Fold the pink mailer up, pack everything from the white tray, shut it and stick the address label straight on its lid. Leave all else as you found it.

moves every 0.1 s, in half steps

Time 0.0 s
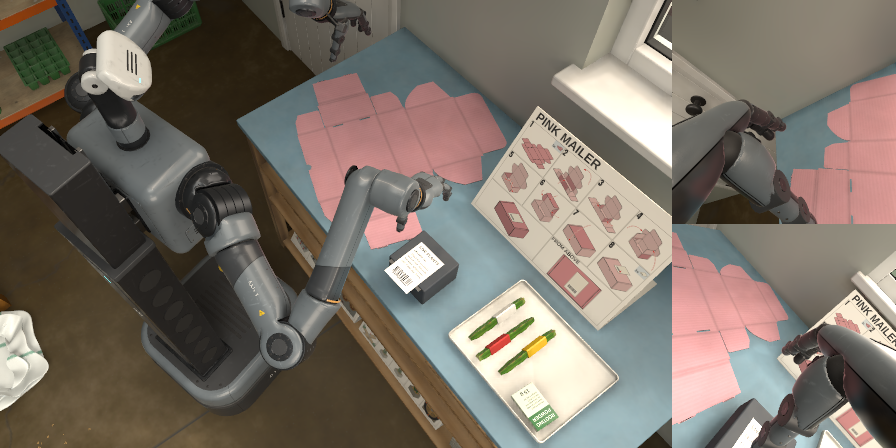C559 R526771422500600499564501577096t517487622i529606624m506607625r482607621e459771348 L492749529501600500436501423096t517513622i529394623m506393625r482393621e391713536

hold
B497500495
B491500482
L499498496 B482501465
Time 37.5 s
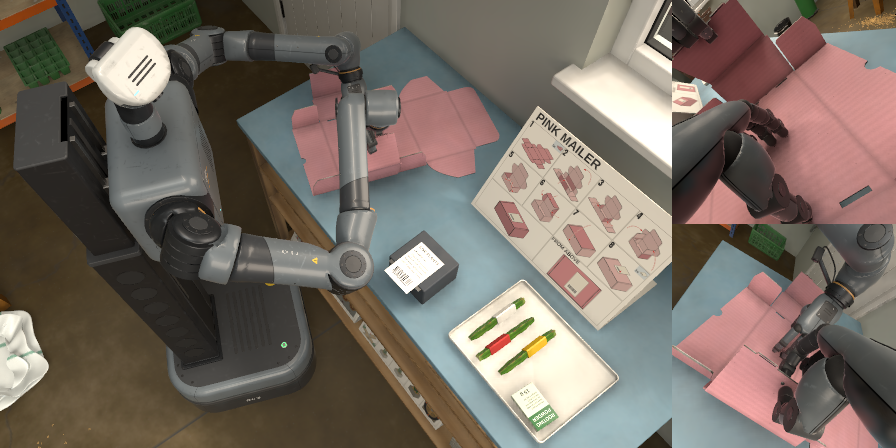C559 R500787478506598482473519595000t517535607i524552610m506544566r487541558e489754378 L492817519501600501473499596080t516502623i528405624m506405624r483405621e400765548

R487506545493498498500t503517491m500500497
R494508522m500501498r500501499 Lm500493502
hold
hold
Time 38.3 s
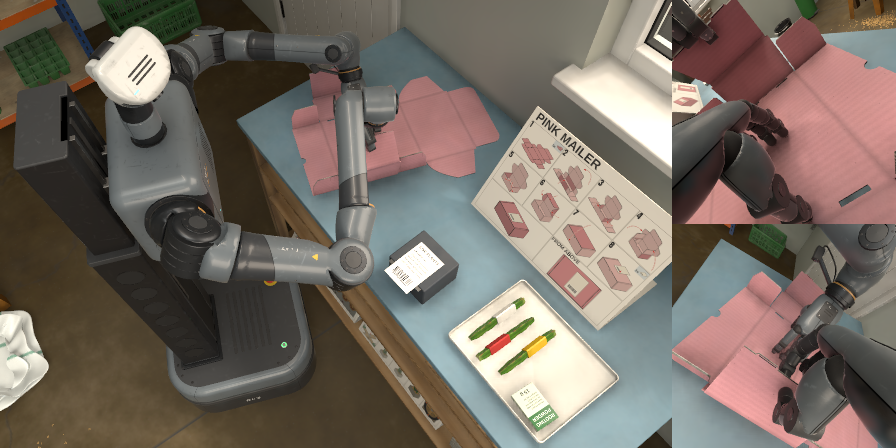C559 R500787477506598483473517595000t517535607i524552611m506545564r486542557e489754380 L492817519501600501473500596080t516502623i528405624m506405625r483405621e400765548

R522510433518498508500t500498500i500502500 Lm500493501
R523516428518498508500t500498499i500502499
R522514433514500506500t500497500i500503500
R503470456501508501500t500493500i501510499m500499503r500499503
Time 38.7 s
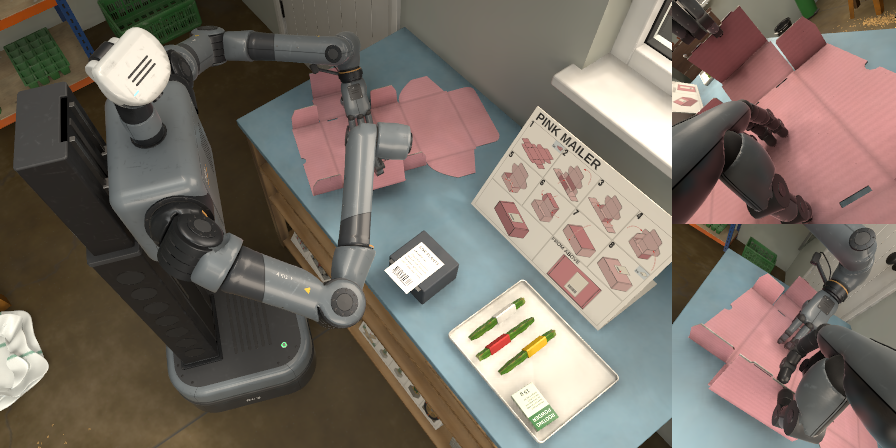C559 R504788463502600495474505596002t517532607i525555610m506545564r486542557e484759363 L492817519501600501473500596080t516502623i528405624m506406625r483405621e400765548

R482426481489520500500t501489501i502515499m500500506r500498506e516458488
R465434503486536500500t501486502i502518499m500500506r500498508e518460502
R454470516489548500500t501484508i502518502m500500506e507488507
R453500520494554500500t499482513i501516507m500500505r500500504 Lm500492501
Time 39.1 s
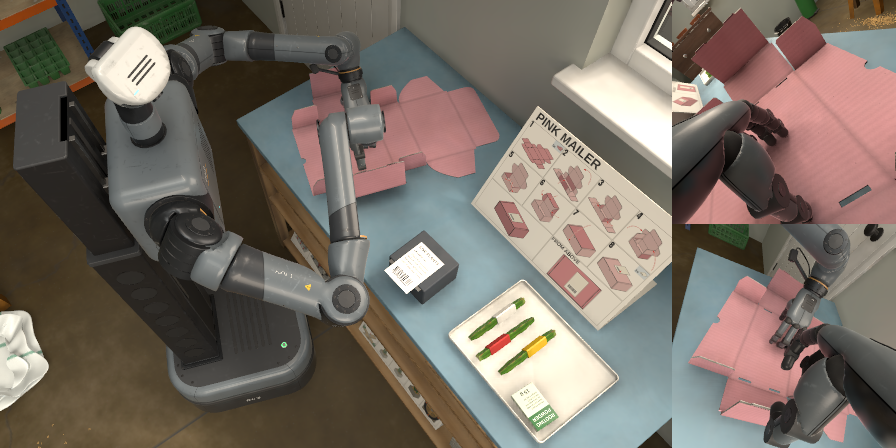C559 R495777463500599486503514599028t517515612i527576611m506544571r487540564e486754361 L492817519501600501473499596080t516502623i528405624m506405625r483405621e400765548

R453516523499554501500t500489509i501511507m500499504
R453526526501554501500t500495503r500500502
R453530528504556499500t500501497m500500502
R452536531506556497500m500500501
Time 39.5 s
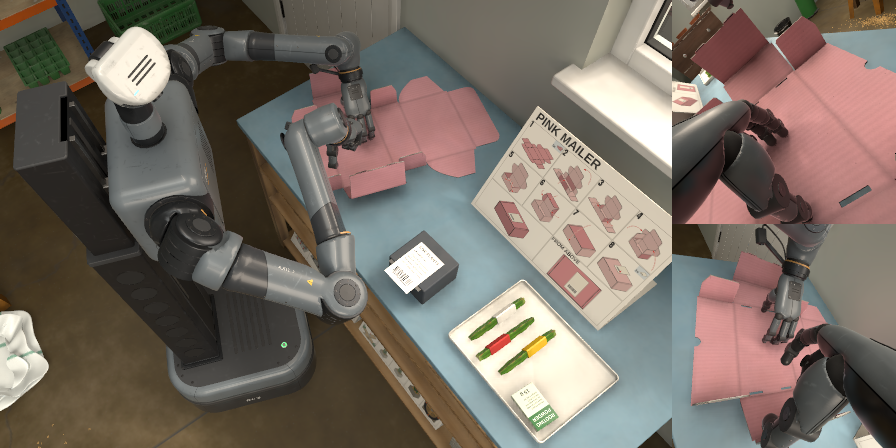C559 R483782469496599489544512589039t517508617i527584617m506544575r487540567e485759365 L492817519501600501473499596080t516502623i528405624m506405624r483405621e400765548

R454542533507554496500
R454544536509552492500t500500499
R454550538512552489500
R454560538513552488500
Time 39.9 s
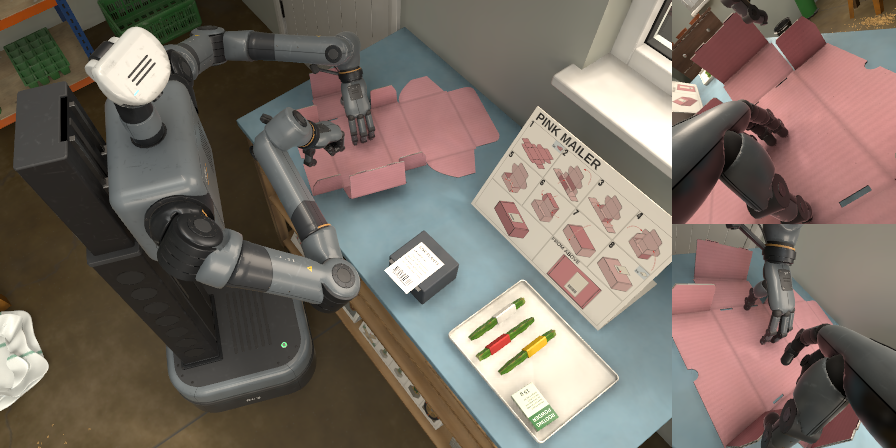C559 R473792477500600498576501565039t517509616i527584617m506544575r487540567e481768376 L492817519501600501473499596080t516502623i528405624m506405624r483405621e400765548

R451570535513550485500
R452586531516540479500e463540551
R460594524515530478500e466534537
R478562512509516486500 Lm500492501
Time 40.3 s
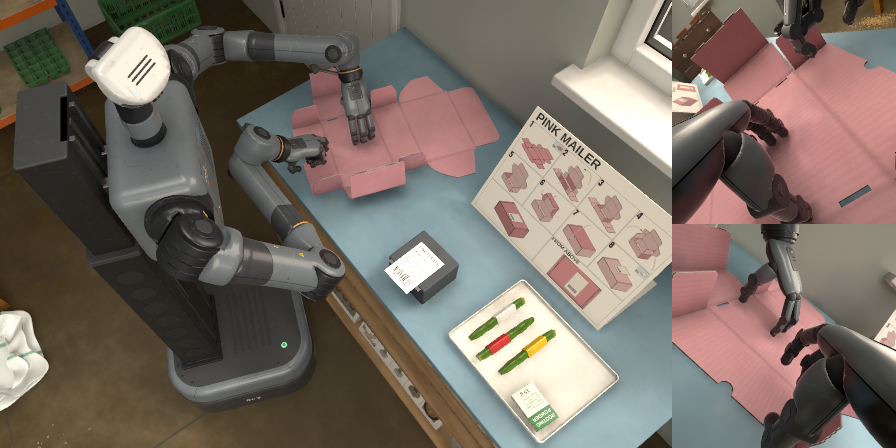C559 R464808483513599506589485542039t517508616i527584617m506544575r487540567e473777387 L492817519501600501473499596080t516502623i528405624m506405624r483405621e400765548

R496522504503504494500
R503504500
hold
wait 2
R506502500
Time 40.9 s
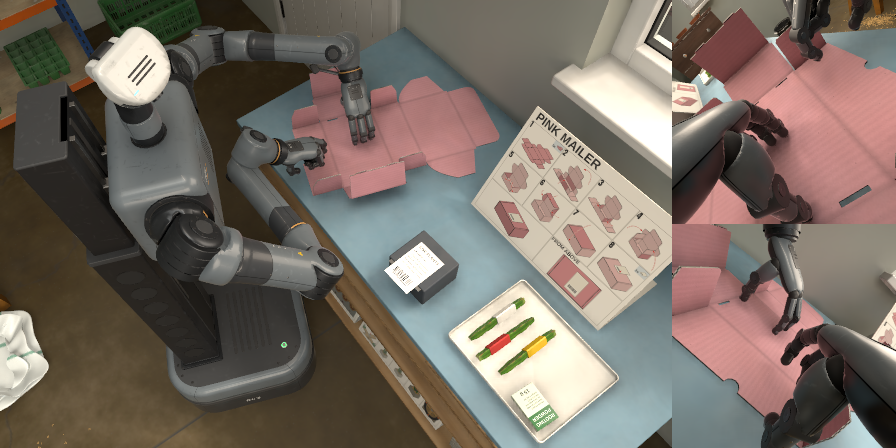C559 R463811483516598507590482540039t517508616i527584617m506544575r487540567e472778388 L492817519501600501473499596080t516502623i528405624m506405624r483405621e400765548

R507504502
hold
R504502502
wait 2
R510522505
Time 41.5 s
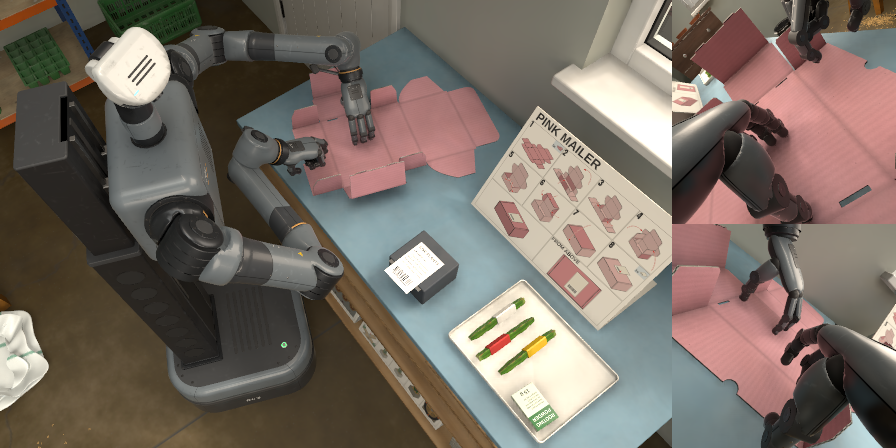C559 R463811483516598507590482540039t517508616i527584617m506544575r487540567e472778388 L492817519501600501473499596080t516502623i528405624m506405624r483405621e400765548

R514540506
R511538503
R507526502
R514514503 Lm500491501
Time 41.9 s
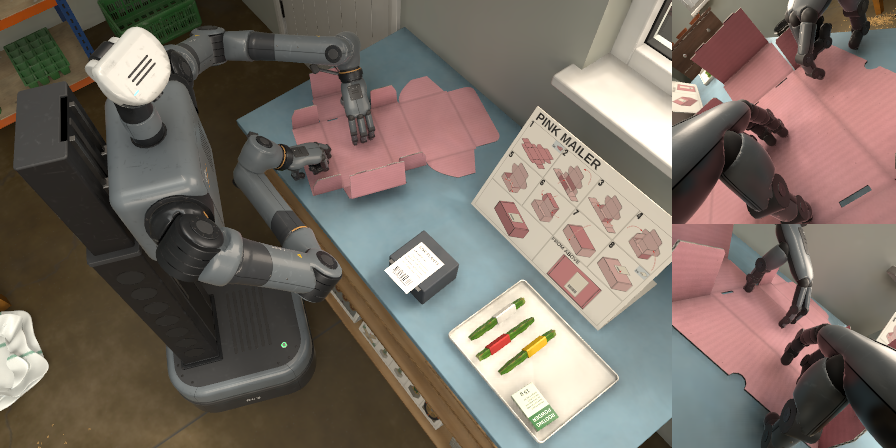C559 R465818484516598507590482540039t517509615i527584617m506544575r487540567e471779387 L492817519501600501473499596080t516502623i528405624m506405624r483405621e400765548

R522508506
R527508508 L500520500
R527506508
R523502503e510492502
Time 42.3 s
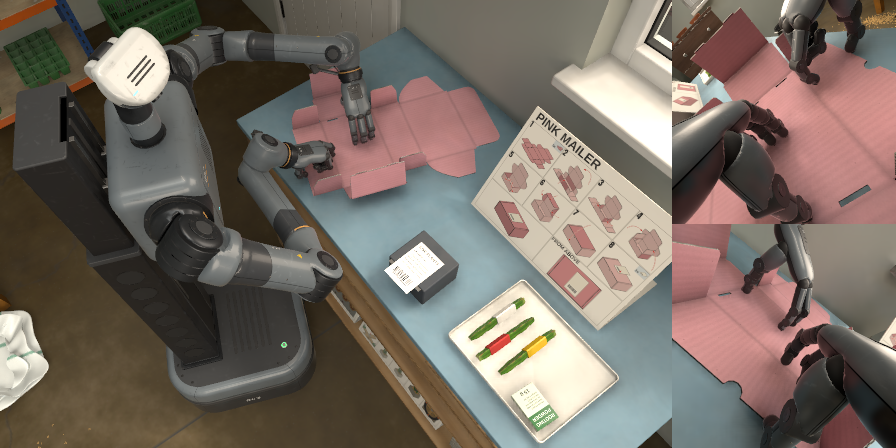C559 R468818485515599507590483541042t517505616i527584617m506544575r487540567e472779387 L492817519501600501473499596081t516502623i528405624m506403624r483405621e400765548

R518498502t500504500e510492502 Lm500493501
R513492502e504494502 Lm500497501
R510486502502502496500t500506499 Lm500500501
R508478503 Lm500503502
